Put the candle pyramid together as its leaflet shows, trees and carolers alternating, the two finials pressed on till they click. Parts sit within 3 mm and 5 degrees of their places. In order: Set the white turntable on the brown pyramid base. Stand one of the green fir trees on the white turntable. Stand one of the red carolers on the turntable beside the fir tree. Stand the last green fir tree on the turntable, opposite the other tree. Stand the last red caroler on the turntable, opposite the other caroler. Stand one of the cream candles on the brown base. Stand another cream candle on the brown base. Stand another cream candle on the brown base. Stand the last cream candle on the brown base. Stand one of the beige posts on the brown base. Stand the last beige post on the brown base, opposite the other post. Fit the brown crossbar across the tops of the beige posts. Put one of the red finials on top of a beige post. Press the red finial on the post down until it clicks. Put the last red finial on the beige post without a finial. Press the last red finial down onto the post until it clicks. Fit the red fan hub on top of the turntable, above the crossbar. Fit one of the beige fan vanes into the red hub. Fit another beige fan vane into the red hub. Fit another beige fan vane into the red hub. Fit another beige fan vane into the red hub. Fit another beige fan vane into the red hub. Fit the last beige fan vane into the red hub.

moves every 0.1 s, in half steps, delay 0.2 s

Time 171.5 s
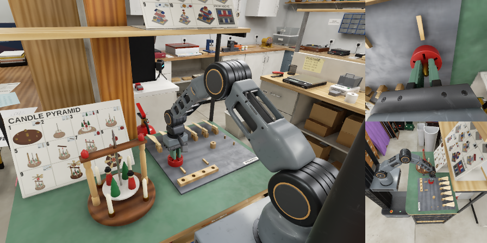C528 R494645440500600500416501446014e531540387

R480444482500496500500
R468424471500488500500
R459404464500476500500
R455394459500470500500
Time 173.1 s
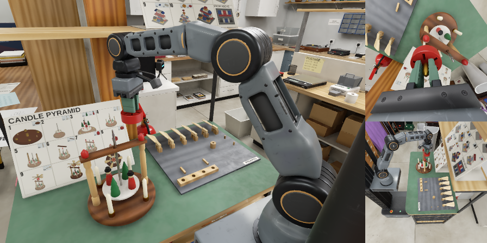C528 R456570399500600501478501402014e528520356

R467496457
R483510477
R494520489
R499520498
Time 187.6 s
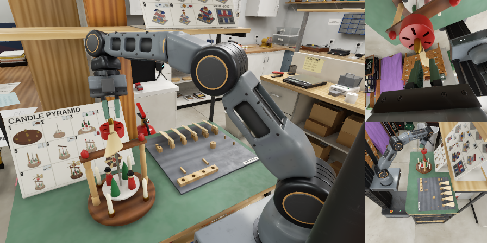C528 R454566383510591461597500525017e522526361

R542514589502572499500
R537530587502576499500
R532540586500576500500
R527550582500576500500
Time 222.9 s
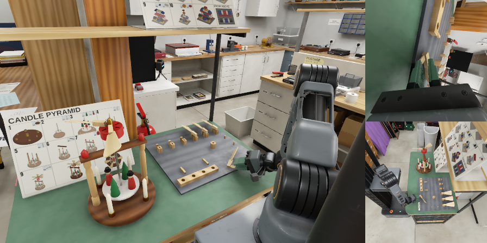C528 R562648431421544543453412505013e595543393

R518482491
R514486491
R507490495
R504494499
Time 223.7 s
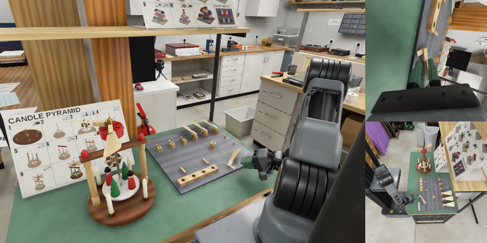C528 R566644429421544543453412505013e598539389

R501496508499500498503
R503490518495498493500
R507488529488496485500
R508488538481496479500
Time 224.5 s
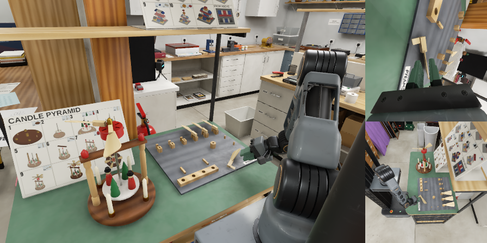C528 R569640440431567529436426521016e589533388

R504504533479502489500
R503504525489502493500
R502504512
hold
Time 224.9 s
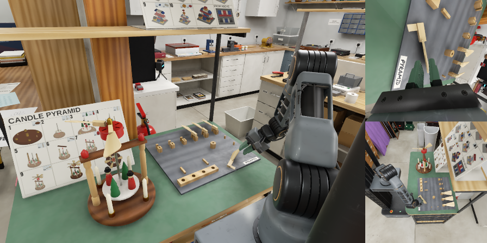C528 R570640448439577517430437533016e586535390

hold
hold
R494508502
R487518505501500502500
R479526506
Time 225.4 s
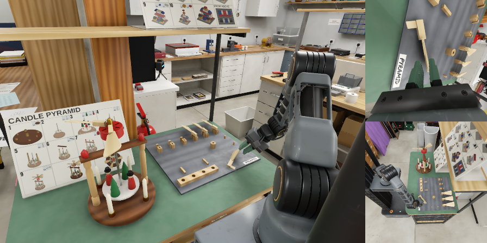C528 R570641448439577517430437533016e586535391

R477530507
R479526506501500502500
R482522504
R490512502
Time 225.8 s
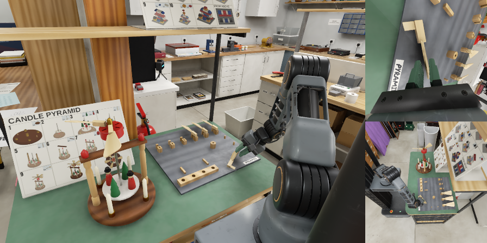C528 R566647450438577517430436533016e585540395

hold
hold
hold
R500500500500500500484
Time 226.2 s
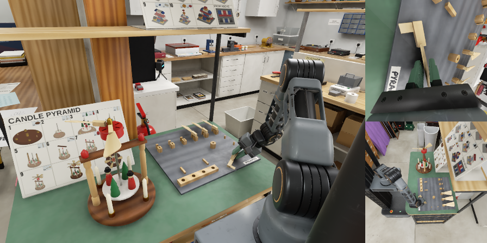C528 R564649450438576518430436532016e584541396

hold
hold
hold
hold
hold
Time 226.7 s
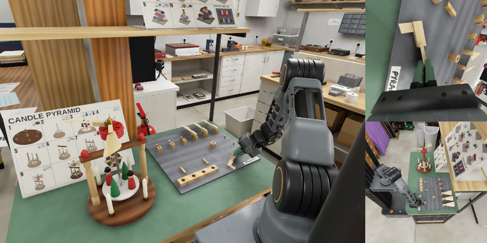C528 R564649450438576518430436532002e584541396

R500498500
R500488500
R500478500
R500464500
R498454501
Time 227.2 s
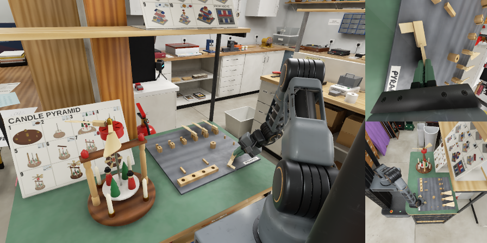C528 R564647450438576518431436532002e584539394

R493442498502498499500
R487438494504496499500
R487450494504496500500
R488468496503496501500
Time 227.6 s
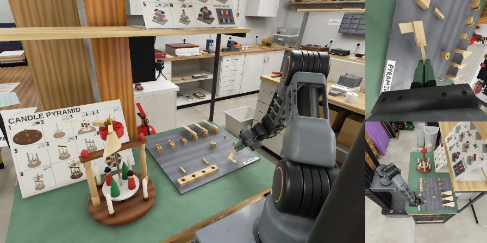C528 R563636450438576518430436531002e581531388

R493486498
hold
hold
hold
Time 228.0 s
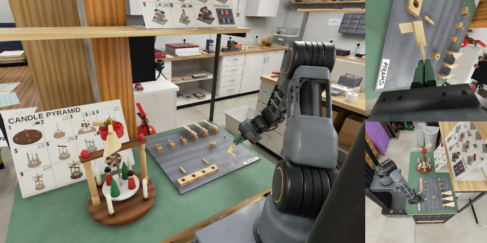C528 R561630449438576518429435529002e580528386

R490488497502500499500
R478474493504498499500
R454460485510492498500
R435450480516484498500
R426446479523478500500
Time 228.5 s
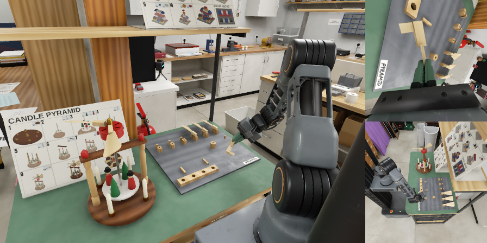C528 R557626448438576519429435526002e577524382

R430450479531472503500
R436452483533470507500
R439454485532472511500
R439456485531472514500
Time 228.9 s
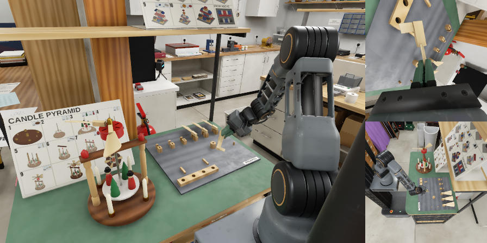C528 R542615443434572522426432499002e570517374

R441454484530472517500
R440454482525472521500
R440454482522472524500
R441452484521472526500
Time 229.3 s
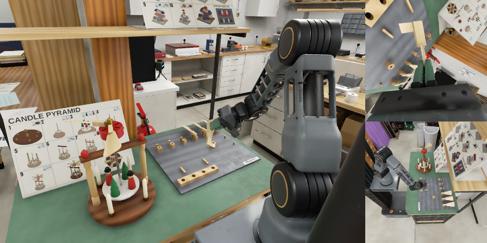C528 R528605440422559522437428469002e567515370

R442450483517474528500
R444452482512474527500
R444452481509474529500
R442450481505476530500
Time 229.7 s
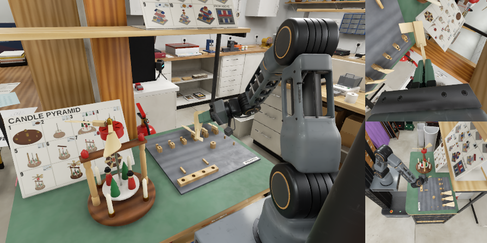C528 R515594436409540511461425447002e565515371

R444450482503476531500
R446452482500476530500
R446452482496476529500
R444452481492476529500
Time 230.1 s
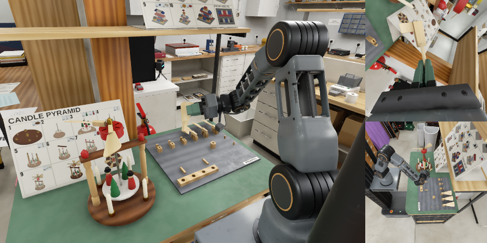C528 R502583432402518494489421440002e561517374

R444452481488476526500
R446452482486478525500
R446452482485478523500
R446456482482478520500
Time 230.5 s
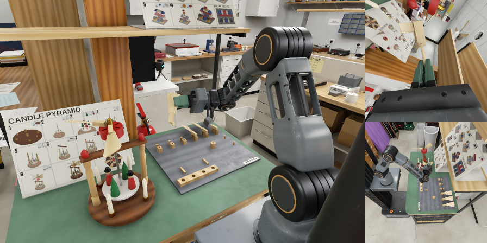C528 R490573427403497476516418446002e555521377

R444456481478478517500
R444460481480478514500
R442460483479480512500
R440462482476480509500
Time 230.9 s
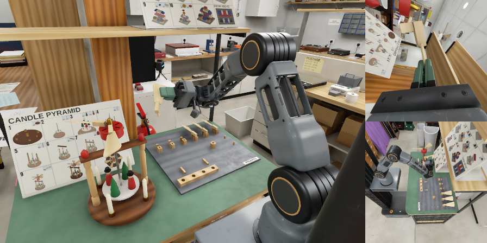C528 R476562423411477460538414465002e548524380

R439466480476480505500
R439474480477480502500
R437480479477480500500
R430492477477482496500
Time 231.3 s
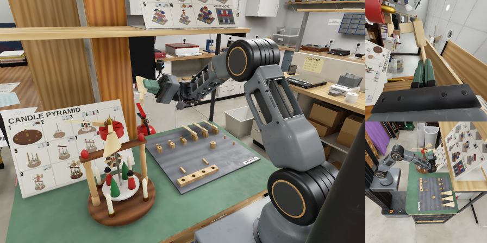C528 R464555419418467453545412484002e540528380

R426506474478482493500
R426528474483484494500
R428546474487488494500
R448556481
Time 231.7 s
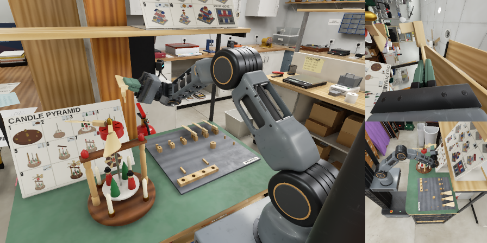C528 R449554414425461447543410505002e530535382

R472556489497498499500
R492544496
R499534498
R500516500
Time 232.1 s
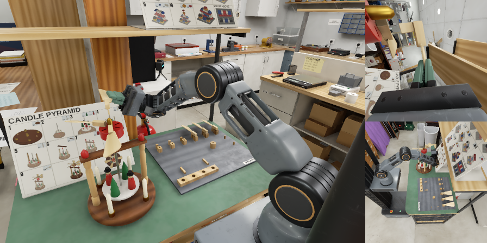C528 R439566410426460445541409512002e524543384

hold
hold
R502500499
hold
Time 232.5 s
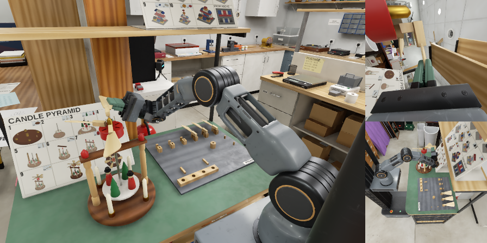C528 R439569410426460445541409512002e523544384

hold
R501504502
R501508504500502500500
R501510504
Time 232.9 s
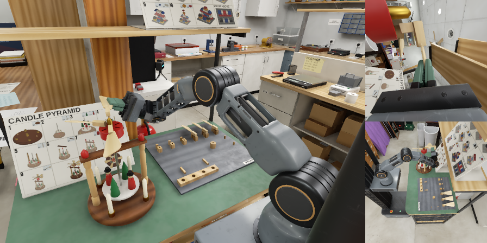C528 R439570410426460446541409511002e523544384

R501510502
R501510502
R503510501
R502510499
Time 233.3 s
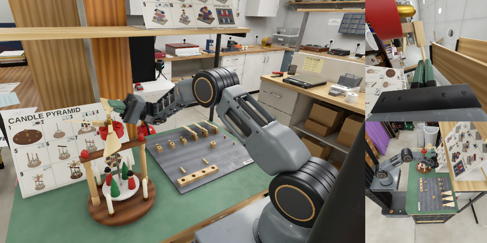C528 R439572411426460446541409511002e523546385

R500510500
R500510500
R500510500
R500510500
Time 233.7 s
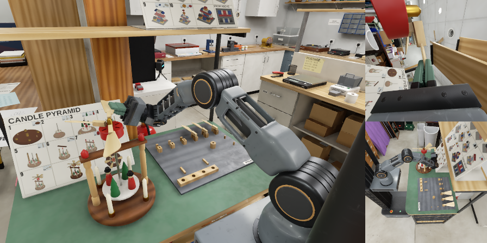C528 R439574411426460446541409511002e523547385

R501508502
R501508502
R500508500
R500506500
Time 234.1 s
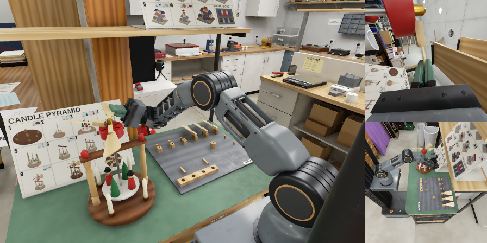C528 R439576411426460446541409511002e522548386

hold
hold
R500502500500500500513
hold
hold
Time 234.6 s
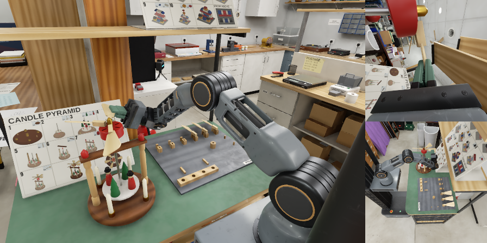C528 R439577411426460446541409512002e522548386

hold
hold
hold
hold
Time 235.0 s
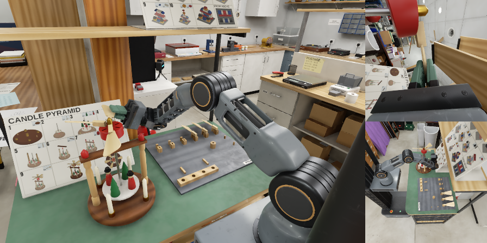C528 R439577411426460446541409512015e522549386

hold
R503500501
R508502504
R514506510
R523512517
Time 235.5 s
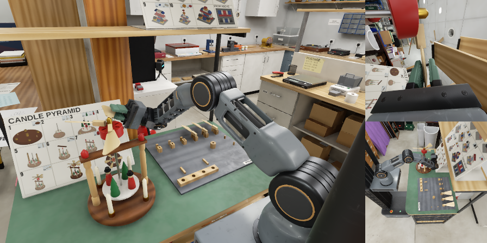C528 R440577412426460446541410512015e522549386

R530518523
R526514518
R518508513
hold
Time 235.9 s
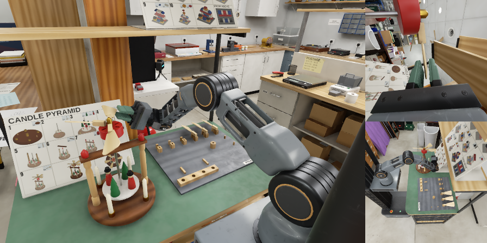C528 R446580415426460446541409512015e525550389

hold
R500500500
hold
hold
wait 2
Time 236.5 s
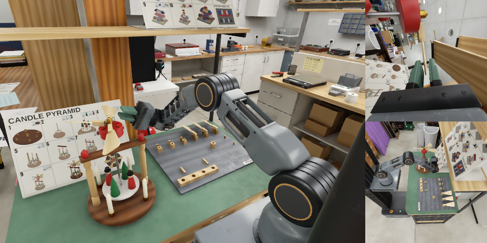C528 R446580416426460446541409512015e525550389

R502504499
R506510504503502501500
R524522523504504505500
R540532543505504509500
R548530555512508515500
R550524558518512519500
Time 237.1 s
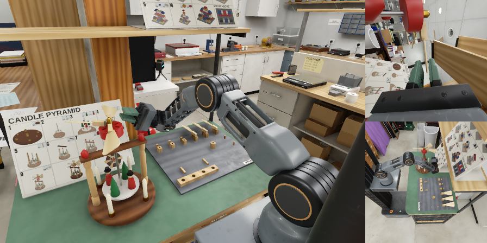C528 R450584419426459447543410509015e527554393

R548520555522514519500
R548518553529516519500
R545516551532518516500
R545514551534518511500
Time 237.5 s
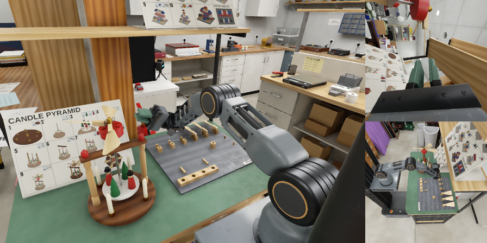C528 R461589432427457447555417491015e532563399

R545512551536520506500
R545512551537522503500
R546512553540522498500
R544512554540524492500
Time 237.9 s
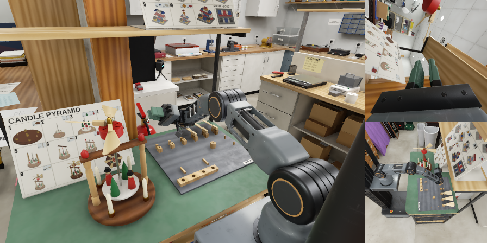C528 R471593443422466447557428462015e540566404

R544510554538526488500
R544508554539526483500
R546508555538528475500
R546508555534530472500
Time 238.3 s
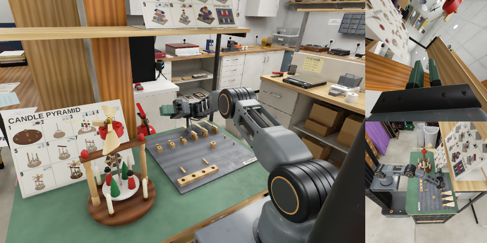C528 R481595455411486456543440432015e548563405

R548508555532532467500
R550510558529534463500
R550514558526536460500
R552520558522538456500
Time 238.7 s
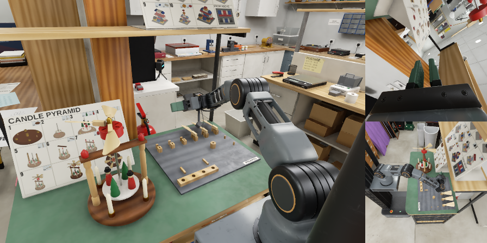C528 R491597468404516477513455412015e555552403

R550526554515538454500
R550536554511540451500
R546548549506544448500
R541556540500544449500
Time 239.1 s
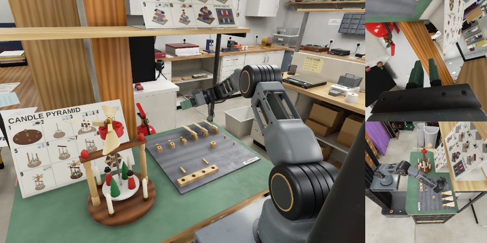C528 R503602480413549509474470408015e558543399

R538564533494546449500
R531568527488548451500
R524570519486546456500
R518574513485544461500
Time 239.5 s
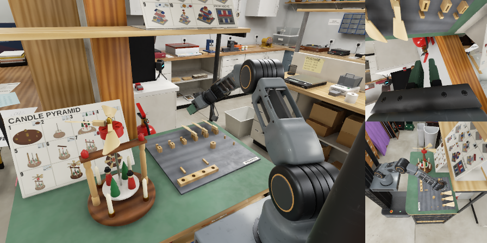C528 R513615489445577532437486424015e555542398

R513582506486536469500
R508582504490524480500
R504568500494514489500
R500542500
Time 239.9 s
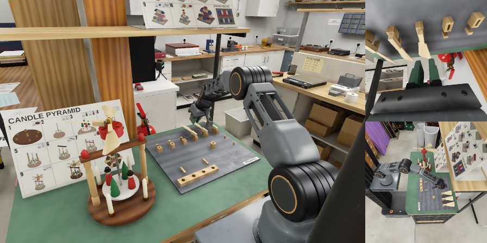C528 R516631492476591535416499446015e549551401

R499522498
hold
hold
hold
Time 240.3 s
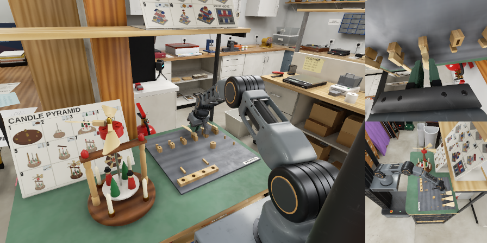C528 R517639492480592535414501449015e548555403

R500500500499500498505
hold
hold
hold
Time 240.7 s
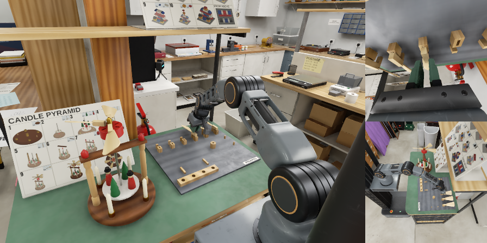C528 R517639492481592534414501449015e548555403

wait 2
R500504500
R497512499498500501500
R497518499
R498520501
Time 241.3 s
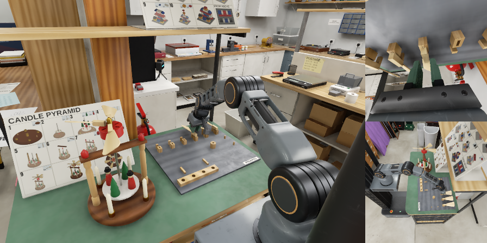C528 R517640492481592534414501449020e548556403

R500514500
R500506500
R500502500
hold
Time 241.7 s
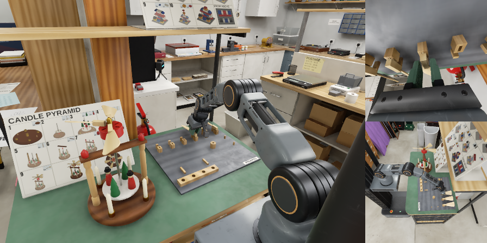C528 R516644492481592533414500449020e547558404

hold
R500500500500502500480
hold
hold
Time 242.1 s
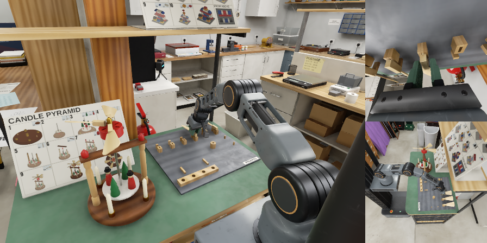C528 R516644492481592534414500450020e547558404

hold
hold
hold
R500494500
R500482500
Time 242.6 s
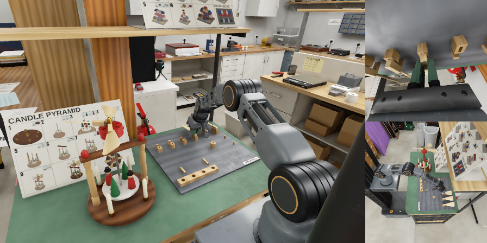C528 R516644492481592534414500450011e547558404

R500468500
R500456500
R498444494
R492436486
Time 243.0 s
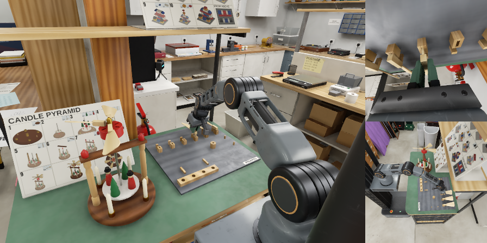C528 R516637492481592534414500450011e548554402

R489442483
R489462483500498500500
R491480488
hold
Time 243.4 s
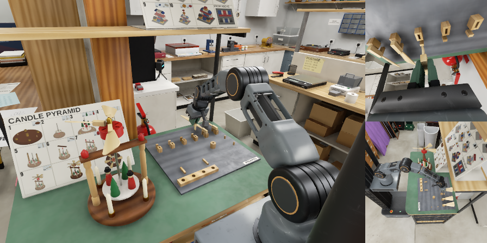C528 R514626488481592534414500449011e548545398

hold
hold
R495492491
R487478477
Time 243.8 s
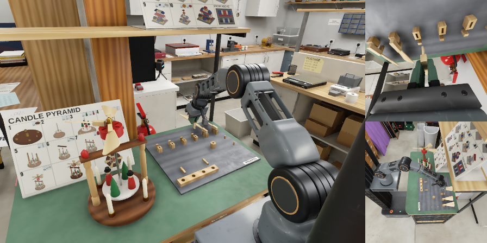C528 R514625488480592534414500449011e548545397

R474460459
R461444442499498498500
R447432428497488499500
R440428420498476501500
